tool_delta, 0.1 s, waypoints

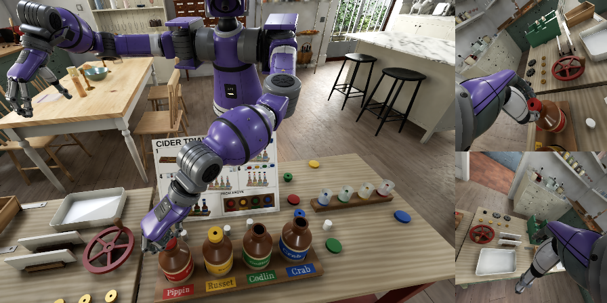R -518 233 537, 0 100 0, -36 0 -93, 96, tips 15 -12 123, 21 106 124, 4 106 125, -13 107 122. L -158 454 246, 0 100 0, 82 0 57, 29, tips 15 -25 124, 24 -68 126, 6 -69 125, -10 -43 56. Base. Camera 643, -2 62 78, 100 4 0

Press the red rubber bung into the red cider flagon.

R500500500t500500500 L500500503500500500501t500501500i499498500m500499500r500500500 B500500500
